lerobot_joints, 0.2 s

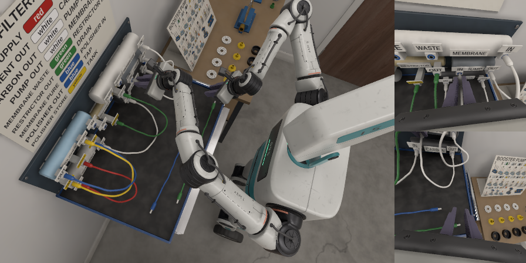R joints 130 49 -119 141 77 -83 -78, 409 -231 91, 50 -20 -84, -24 -97 9, 24. L joints 110 -10 -109 57 78 -57 -98, 675 -119 145, 70 -14 -70, 1 -98 20, 12. Torso joints 391. Base. Camera 343 349 1030, 5 -38 -92, -93 -36 10
{"right_j1.pos": 130.4, "right_j2.pos": 48.6, "right_j3.pos": -118.9, "right_j4.pos": 140.6, "right_j5.pos": 77.4, "right_j6.pos": -83.2, "right_j7.pos": -78.4, "right_grip.pos": 19, "left_j1.pos": 110.0, "left_j2.pos": -9.6, "left_j3.pos": -109.4, "left_j4.pos": 57.2, "left_j5.pos": 78.0, "left_j6.pos": -57.2, "left_j7.pos": -98.2, "left_grip.pos": 10, "t1.pos": 391.4, "forward.pos": 0.0, "left.pos": 0.0, "turn_left.pos": 0.0}

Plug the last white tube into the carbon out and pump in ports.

{"right_j1.pos": 130.3, "right_j2.pos": 48.6, "right_j3.pos": -119.0, "right_j4.pos": 140.5, "right_j5.pos": 77.3, "right_j6.pos": -83.2, "right_j7.pos": -78.5, "right_grip.pos": 19, "left_j1.pos": 109.7, "left_j2.pos": -9.5, "left_j3.pos": -109.5, "left_j4.pos": 57.1, "left_j5.pos": 77.5, "left_j6.pos": -56.6, "left_j7.pos": -98.0, "left_grip.pos": 0, "t1.pos": 391.4, "forward.pos": 0.2, "left.pos": 0.0, "turn_left.pos": 0.0}
